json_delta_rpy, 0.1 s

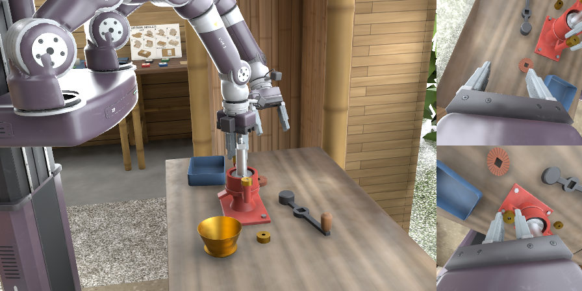R 398 119 125, 0 0 -100, 81 -58 0, 26. L 498 285 144, 23 -52 -82, -92 -39 -1, 76. Base. Camera 453 -956 552, -9 93 -35, 100 8 -5

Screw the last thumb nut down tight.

{"right": {"rotation": {"roll": 0.0, "pitch": 0.1, "yaw": 12.2}, "grip": 0.38}}
